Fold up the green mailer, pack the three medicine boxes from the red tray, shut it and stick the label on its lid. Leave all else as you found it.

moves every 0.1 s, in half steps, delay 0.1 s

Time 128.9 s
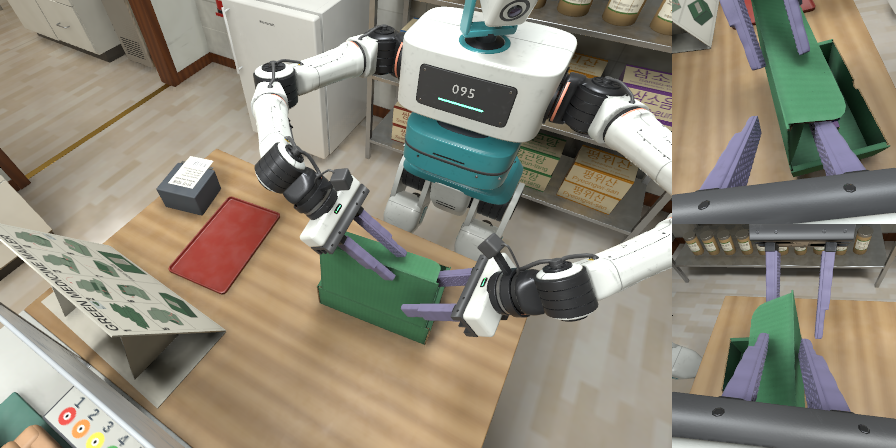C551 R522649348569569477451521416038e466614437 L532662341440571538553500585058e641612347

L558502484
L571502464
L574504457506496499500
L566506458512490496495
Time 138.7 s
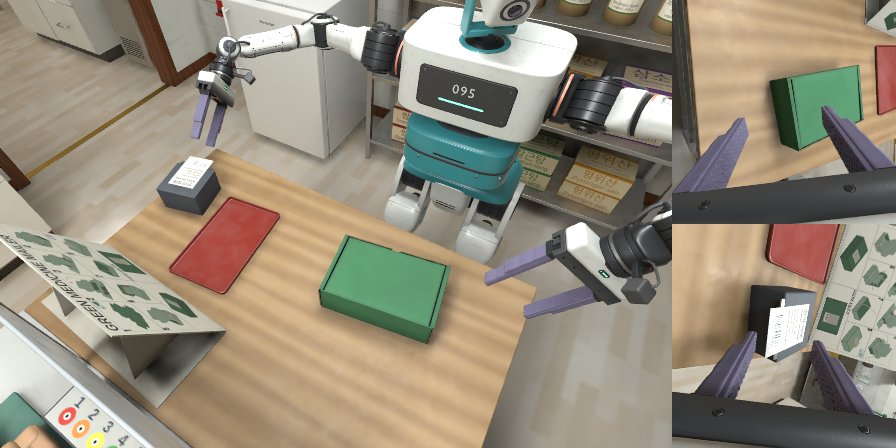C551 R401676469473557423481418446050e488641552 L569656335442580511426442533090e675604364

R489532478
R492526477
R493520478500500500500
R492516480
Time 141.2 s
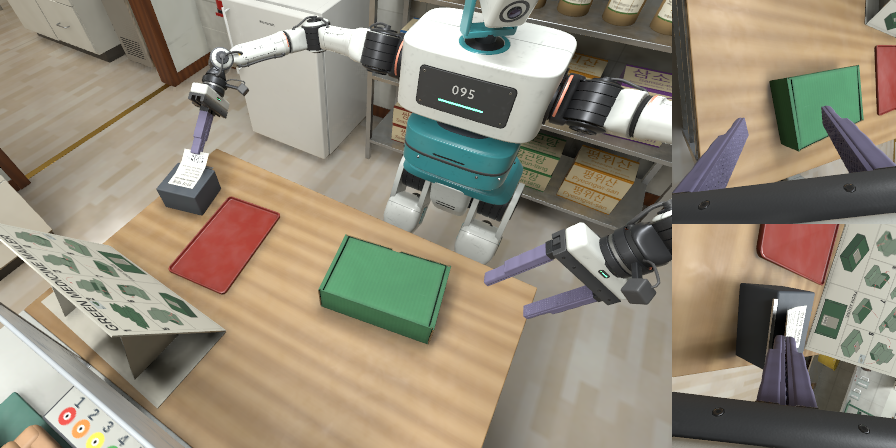C551 R398675462474557422482418446000e482640549 L569656335442580511426442533090e674605364

R503436507
R504436508
R503450507
R501468506
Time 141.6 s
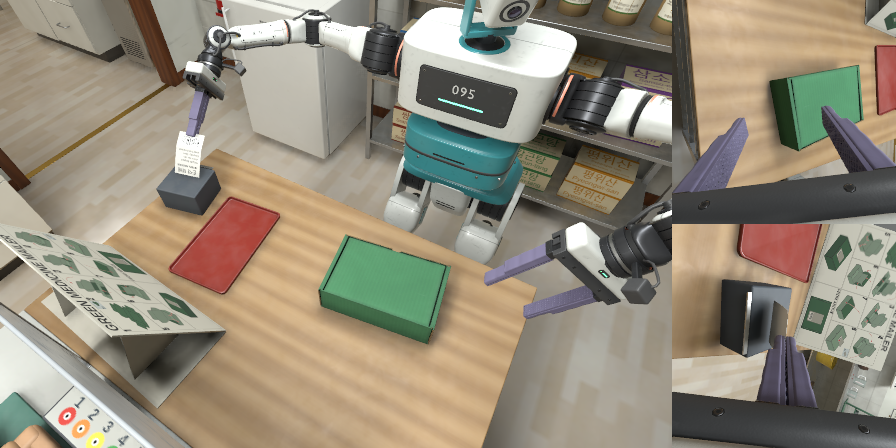C551 R399662464474558423482418445000e482637550 L569656335442580511426442533090e674605364

R500486503
hold
hold
R505500486e500508497
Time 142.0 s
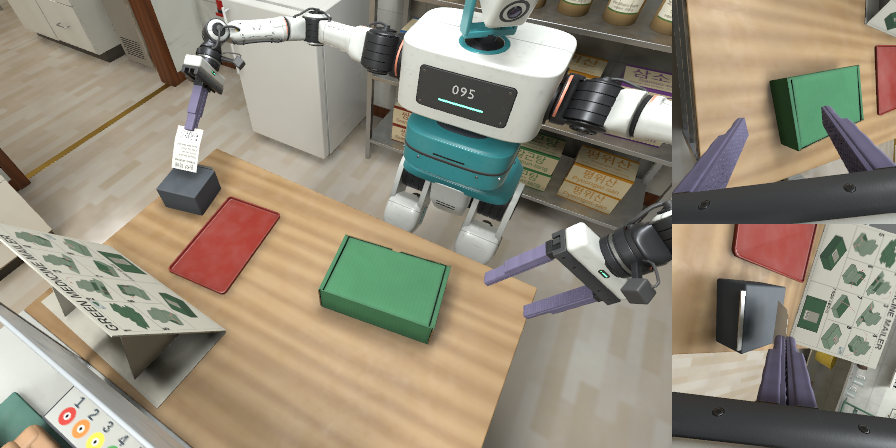C551 R399660464474558423482418445000e482636550 L569656335442580511426442533090e674605364

R515500469
R527500443
R541500421500502500500
R552500402
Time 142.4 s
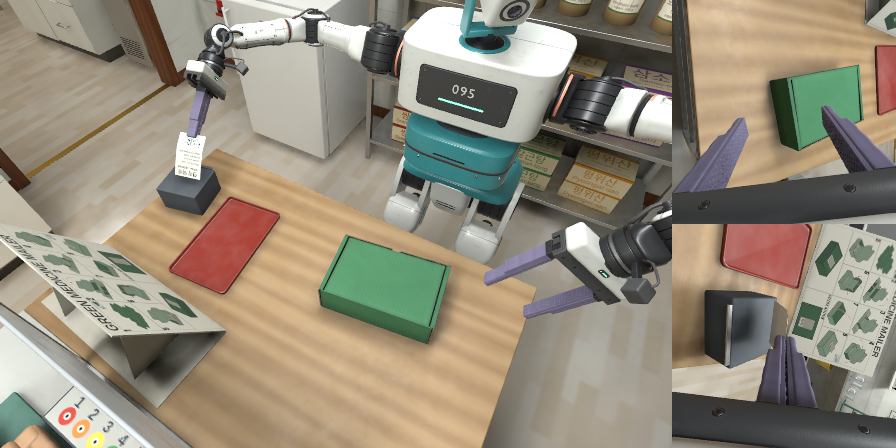C551 R405660452473558423482418445000e481635550 L569656335442580511426442533090e674605364

R556500388500502500500e471480482
R559500385e461478472
R559500385498502499500e452472461
R559500385498504499500e446472452
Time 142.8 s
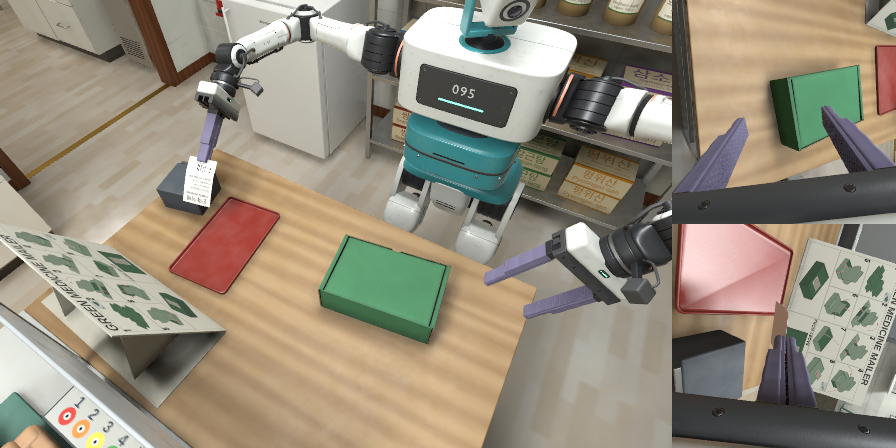C551 R416660430472558423481418445000e475631546 L569656335442580511426442533090e674604364

R559500385e440474439
R559500385
R558500386500502500500
R559500388500504500500
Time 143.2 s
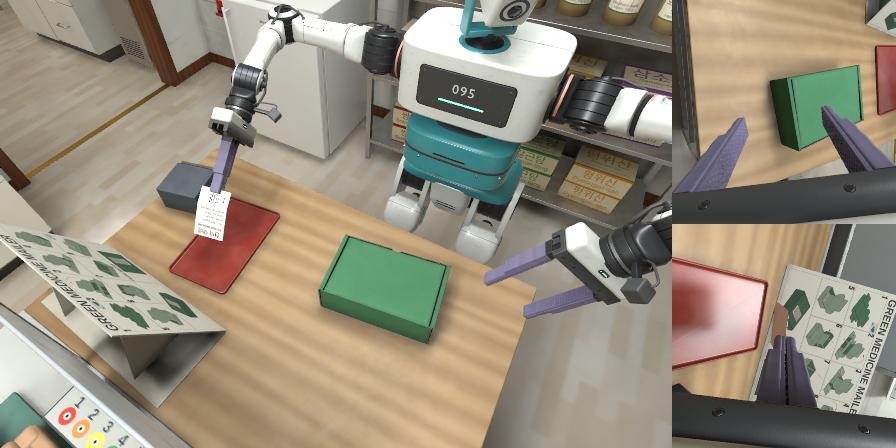C551 R430661400471558424480418446000e458623526 L569656335442581511426442533090e674604364

R562500390
R573500395497502500500
R585500406497504500500e471476384
R600500424e483480385
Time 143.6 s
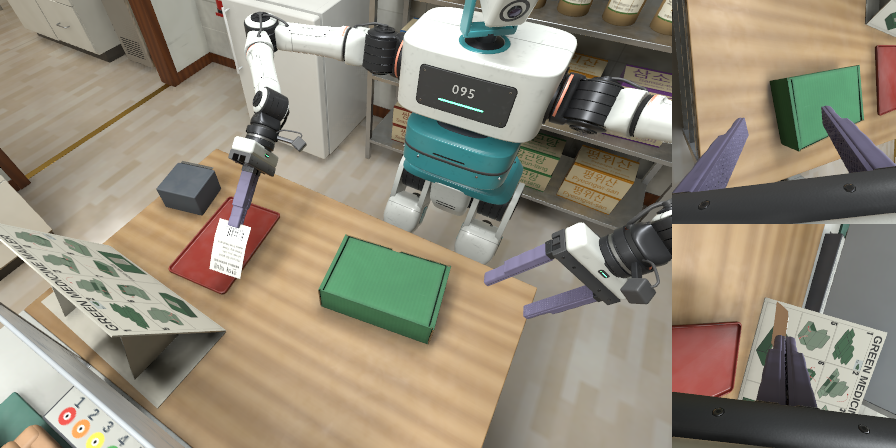C551 R447661377469557424479418447000e448617500 L569656335442581511426442533090e674604364

R610500440e492484392
R618504463e501488401
R626504481
R628502495
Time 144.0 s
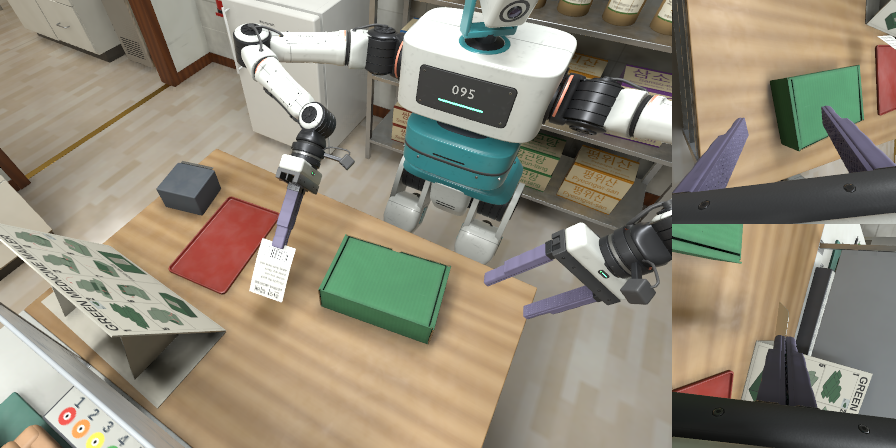C551 R473661367469557424479418447000e448614477 L569656335442580511426442533090e674605364

R630504503
R627504506e540490384
R625506507e552490380
R615506507e562498387
